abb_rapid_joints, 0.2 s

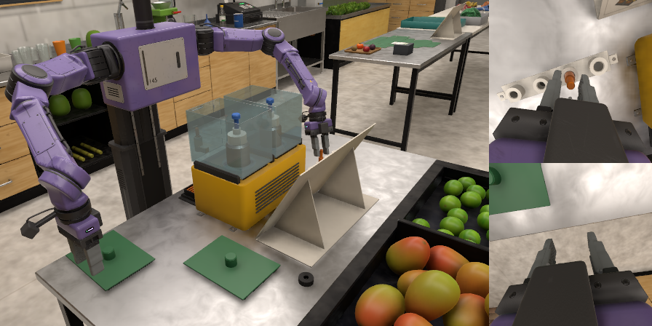R joints 105 63 44 58 -43 -79 -81, 519 -594 146, 1 0 -100, 100 0 1, 54. L joints 85 58 64 84 -76 -50 12, 572 340 64, 26 -14 -96, -48 -88 0, 30. Torso joints 786. Base. Camera 1238 -884 718, -58 68 -45, 77 64 -4
T_ROB_R: MoveAbsJ [104.7,63.3,44.3,57.6,-43.0,-78.8,-81.3], vmax, fine, tool0;
T_ROB_R: g_MoveTo 53.7;
T_ROB_L: MoveAbsJ [85.2,57.5,64.5,84.3,-75.9,-50.4,11.7], vmax, fine, tool0;
T_ROB_L: g_MoveTo 30.4;
Set_torso [786.2];
Set_base [0.0,0.0,0.0];

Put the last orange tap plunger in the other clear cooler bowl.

T_ROB_L: MoveAbsJ [85.2,57.6,64.4,84.5,-76.0,-50.3,11.8], vmax, fine, tool0;
T_ROB_L: g_MoveTo 1.2;
Set_base [0.1,0.0,0.0];
